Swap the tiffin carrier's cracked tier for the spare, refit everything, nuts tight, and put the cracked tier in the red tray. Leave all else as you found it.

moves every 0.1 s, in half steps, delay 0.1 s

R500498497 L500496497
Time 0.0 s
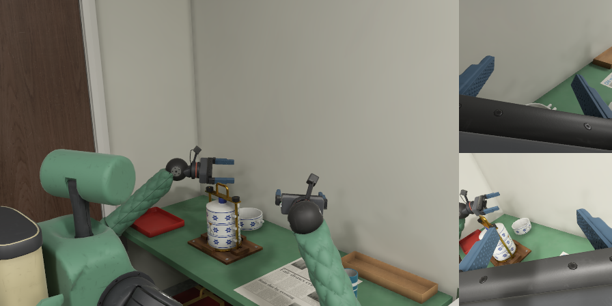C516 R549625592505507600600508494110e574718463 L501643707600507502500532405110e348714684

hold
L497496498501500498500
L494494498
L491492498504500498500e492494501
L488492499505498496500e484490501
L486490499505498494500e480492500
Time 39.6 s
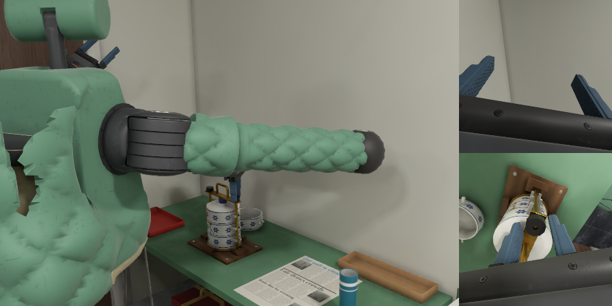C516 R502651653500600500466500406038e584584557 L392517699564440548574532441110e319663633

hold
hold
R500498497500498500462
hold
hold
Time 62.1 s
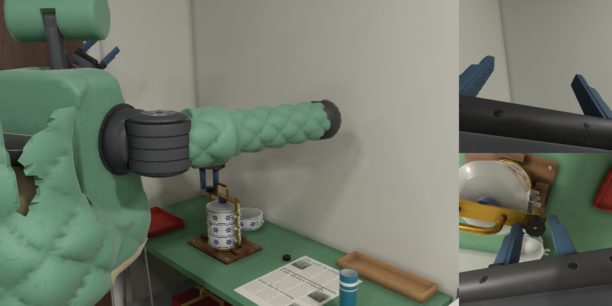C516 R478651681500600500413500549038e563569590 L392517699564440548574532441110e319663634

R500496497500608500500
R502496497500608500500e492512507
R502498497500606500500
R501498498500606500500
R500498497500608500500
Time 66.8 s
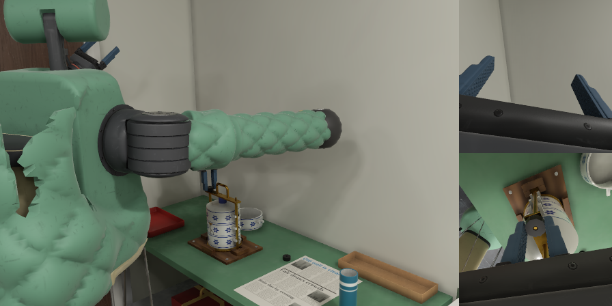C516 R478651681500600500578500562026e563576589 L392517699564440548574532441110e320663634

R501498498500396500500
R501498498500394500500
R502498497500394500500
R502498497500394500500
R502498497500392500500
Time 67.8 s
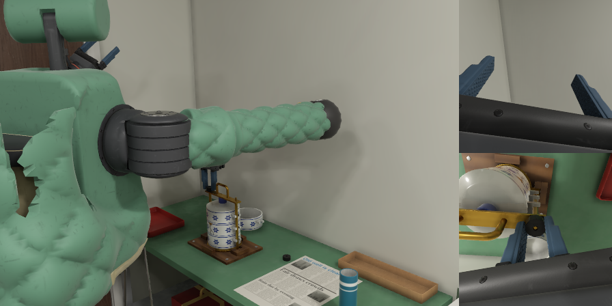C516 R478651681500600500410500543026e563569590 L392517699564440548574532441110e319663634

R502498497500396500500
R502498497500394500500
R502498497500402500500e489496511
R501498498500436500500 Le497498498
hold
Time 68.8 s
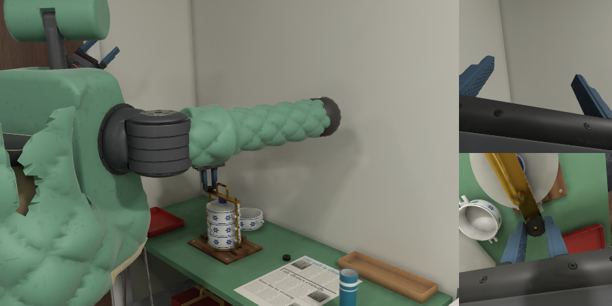C516 R478651681500600500414500449034e562568590 L392518699564440548574532441110e319663633

R500496497
R500496497500508500500
R500496497500546500500
R501496496500586500500
R501496496500604500500e492512507
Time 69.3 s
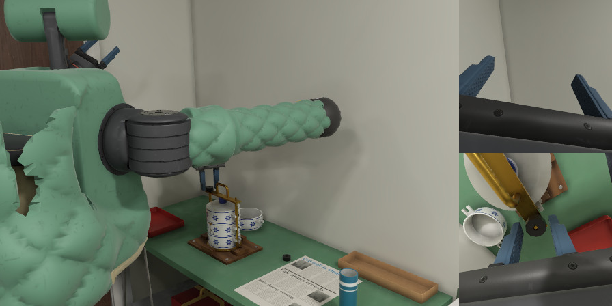C516 R478651681500600500404500471038e562568590 L392517699564440548574532441110e319663634

R500498497500606500500
R500498497501608498500
R501500496500606500500
R501496496502606501500e492514507
R502496497500606500500
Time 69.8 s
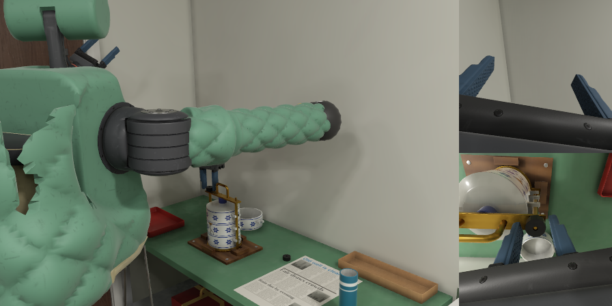C516 R478651681500600500424500565038e563570590 L392517699564440548574532441110e319663633

R501496498500606500500
R500498497500608500500
R500498497500606500500e492514507
R500498497500606500500
R501496498501608498500
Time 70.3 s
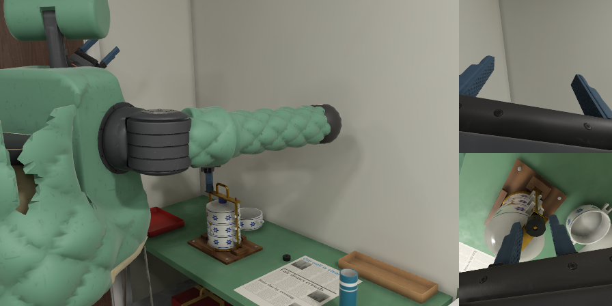C516 R478651681500600500515501599038e563572590 L392518699564440548574532441110e319663633

R502496497501606498500
R501498496500608500500e494516505
R501498496502606501500
R500496497502604501500
R500496497500606500500
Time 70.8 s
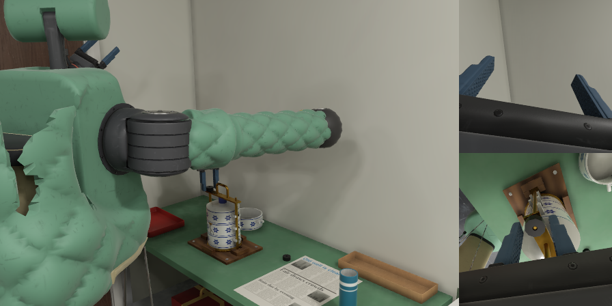C516 R478651681500600500591500541038e563575589 L392518699564440548574532441110e319663633

R500498497500608500500e494512505
R501498496500606500500
R502496497500606500500
R500498497500606500500
R500498497500606500500
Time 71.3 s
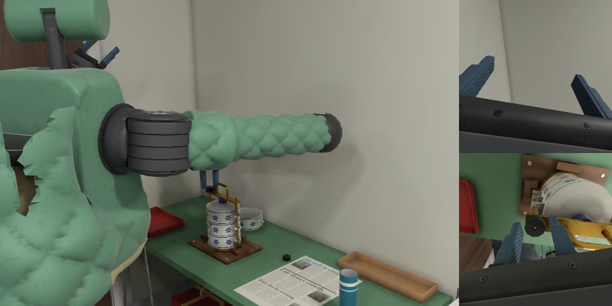C516 R478651681500600500583500444038e563578588 L392517699564440548574532441110e319663634

R500498497500606500500
R502498497500606500500
R502496497500608500500e490518507
R500496497500608500500
R500496497500600500500
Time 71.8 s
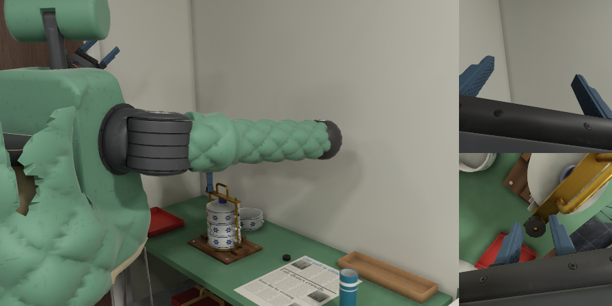C516 R478651681500600500496500400038e563583587 L392517699564440548574532441110e319663633

R501498496500560500500
hold
hold
R500496497500500500500
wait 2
R501498498500500500462
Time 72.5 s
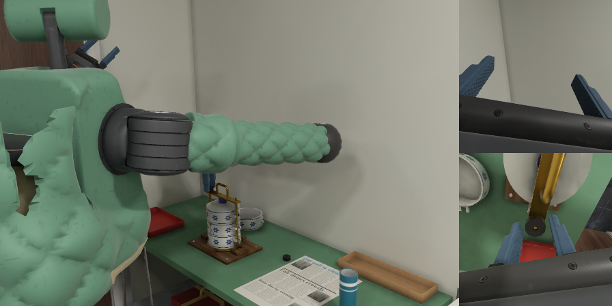C516 R478651681500600500460500408038e563585587 L392517699564440548574532441110e319663633

hold
hold
hold
R501496496500492500500
R501496496500454500500
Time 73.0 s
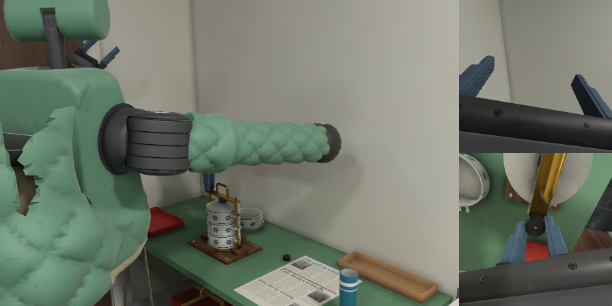C516 R478651681500600500461500408026e563585587 L392518699564440548574532441110e319663633

R501496496500416500500e495486509
R501496496500400500500
R501496496500394500500
R501496496500390500500
R501496496500394500500
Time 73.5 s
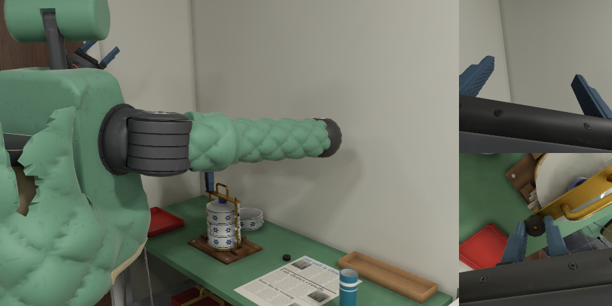C516 R478651681500600500542500409026e563582588 L392518699564440548574532441110e319663634

R502496497500394500500e491488511
R502496497500394500500
R502496497500394500500
R502496497500394500500
R502496497500394500500e491490511
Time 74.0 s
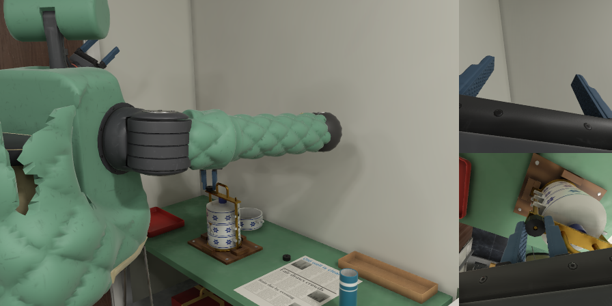C516 R478651681500600500599500487026e563578588 L392517699564440548574532441110e319663633

R502496497500394500500
R502496497500392500500
R502496497500394500500
R502496497500394500500
R502496497500394500500e491492511
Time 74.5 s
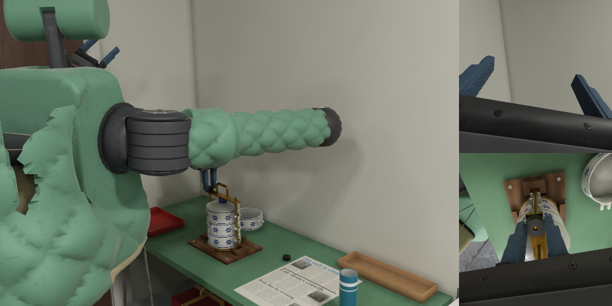C516 R478651681500600500564500577026e563574589 L392518699564440548574532441110e319663633

R502496497500394500500
R502496497500394500500
R502496497500394500500
R501496496500394500500
R501496496500392500500e493490510
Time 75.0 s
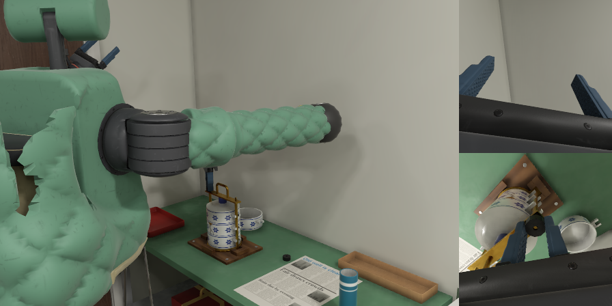C516 R478651681500600500469500595026e563572589 L392518699564440548574532441110e319663634

R502496497500394500500
R502496497500392500500
R502496497500394500500
R501496496500392500500
R501496496500394500500
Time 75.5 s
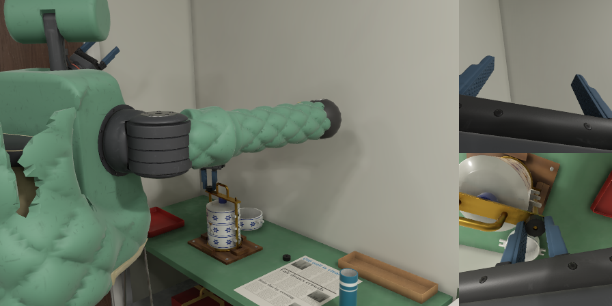C516 R478651681500600500403500524026e563569590 L392517699564440548574532441110e320663634

R501496496500392500500e489496511
R501496496500400500500
R501496496500438500500
R501496496500478500500
hold
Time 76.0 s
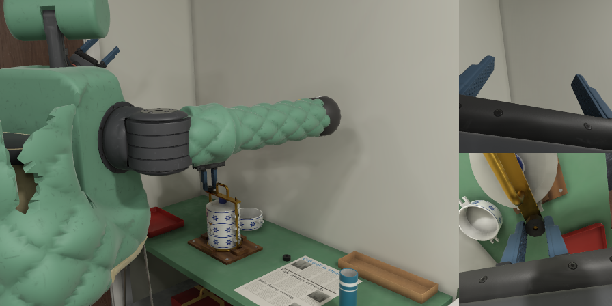C516 R478651681500600500414500449026e562567590 L392518699564440548574532441110e319662633

hold
R502496497500502500512
hold
hold
hold
R500498497500508500500
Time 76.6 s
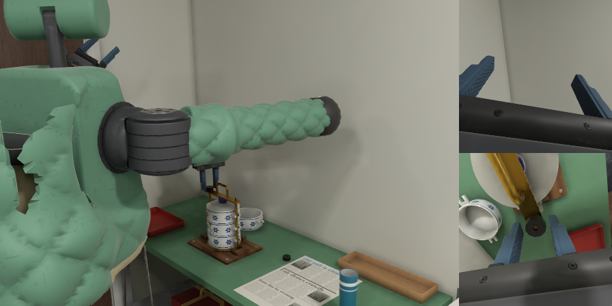C516 R478651681500600500414500448038e563567590 L392517699564440548574532441110e319662633

R500498497500544500500
R500498497500584500500
R501498498500604500500e492512507
R501498496500608500500 Le502502507
R501496496500608500500
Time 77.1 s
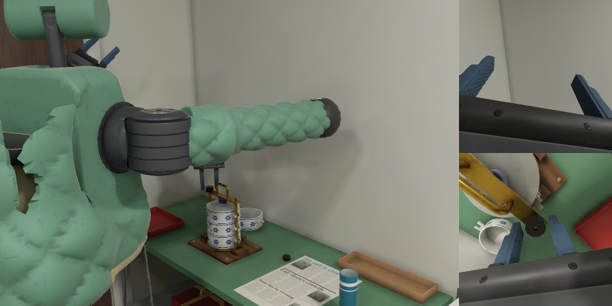C516 R478651681500600500400500499038e562568590 L392518699564440548574532441110e319662633

R501498496500608500500e492516507
R501494498500608500500
R500498497500606500500
R501498496500604500500
R501496496501606498500e492512507
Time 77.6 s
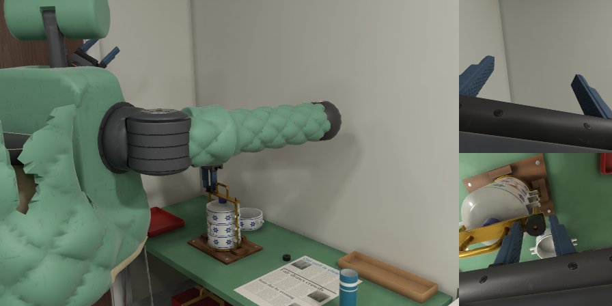C516 R478651681500600499447500585038e563571590 L392518699564440548574532441110e319663633

R501498498501604498500
R501498498502606501500
R500498497502608501500e494516505
R501496496500606500500
R500496497500604500500
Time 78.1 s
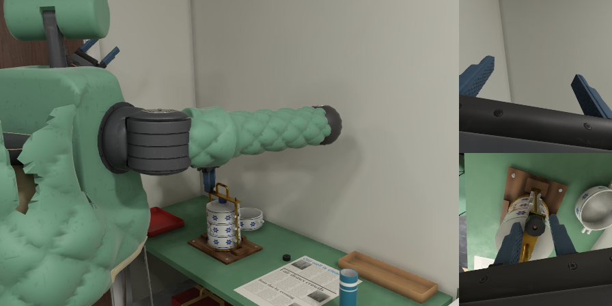C516 R478651681500600500543500590038e563573589 L392518699564440548574532441110e319663633

R501498496500604500500
R501498496500606500500e492514507
R501496498500606500500
R500496497500606500500
R500496497500606500500
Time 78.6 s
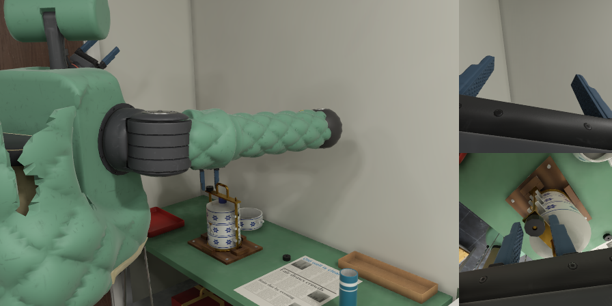C516 R478651681500600500599500511038e563576589 L392518699564440548574532441110e319663633

R501498496500606500500
R502498497500604500500
R501496498501606498500e494512505
R500498497500608500500
R500498497500608500500
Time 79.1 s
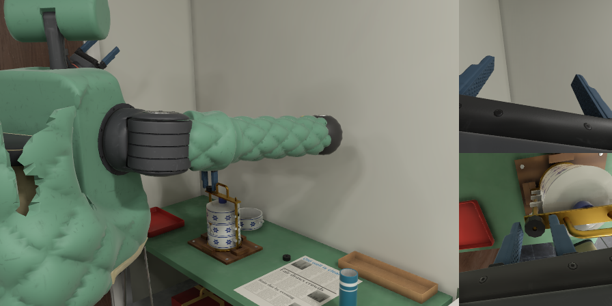C516 R478651681500600500563500423038e563580588 L392517699564440548574532441110e319663634

R501498496500606500500
R500496497500606500500
R500498497500600500500
R500498497500562500500
R501498496e491504508
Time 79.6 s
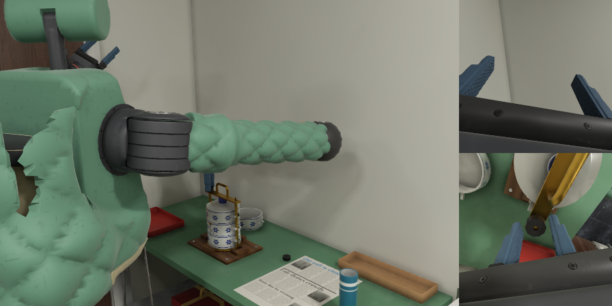C516 R478651681500600500469500405038e563585587 L392517699564440548574532441110e319663634

Re495496506
hold
R502498497500500500462
R501496498
hold
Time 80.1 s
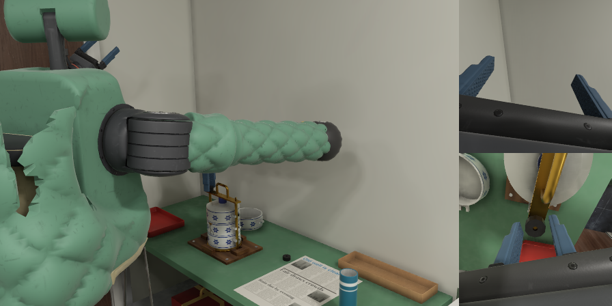C516 R478651681500600500461500408035e563584587 L392517699564440548574532441110e319663634

hold
R500496497500492500500
R500496497500454500500
R500496497500416500500
R500496497500398500500
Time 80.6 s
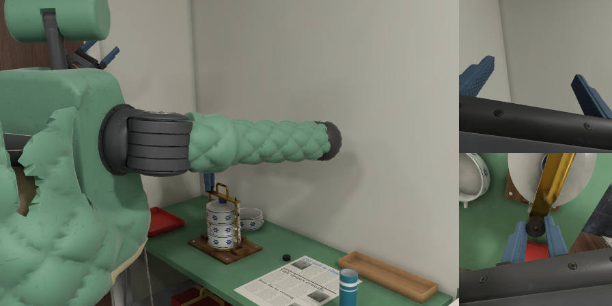C516 R478651681500600500474500403026e563584587 L392517699564440548574532441110e319663634

R500496497500394500500
R501496496500394500500
R501496496500394500500e497484508
R501496496500394500500
R501496496500394500500
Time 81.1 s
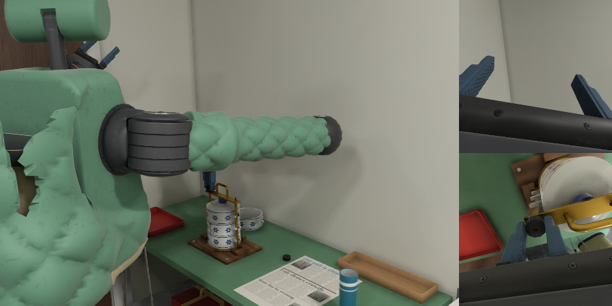C516 R478651681500600500567500426026e563579588 L392518699564440548574532441110e319663634

R501496496500396500500
R501496496500392500500
R501496496500392500500
R502496494500394500500e494488508
R502496494500394500500
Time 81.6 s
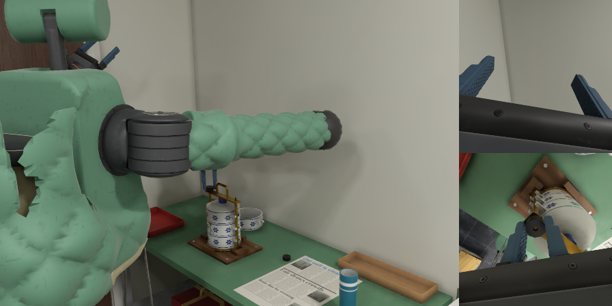C516 R478651681500600500598500518026e563576589 L392517699564440548574532441110e319663634

R502496494500392500500
R504496495500392500500
R504496495500394500500
R504496495500394500500
R504496495498394499500
